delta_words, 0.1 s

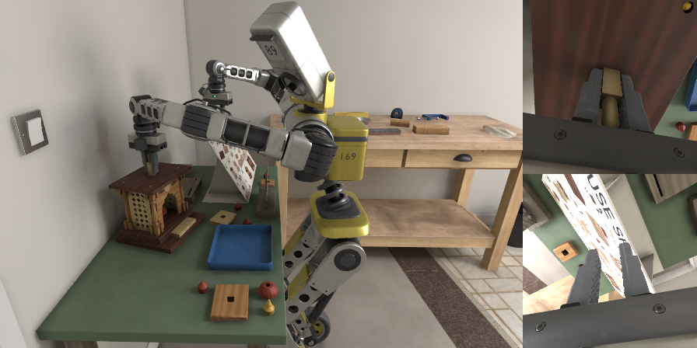R -174 324 1321, 0 100 0, -95 0 31, 22. L -361 405 1004, 1 100 0, 95 -1 -32, 18. Base. Camera 633, 0 39 92, 100 0 0

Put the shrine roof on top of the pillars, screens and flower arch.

R right 0 L down 5 near 1 tipaway 0 close 17 B500500500
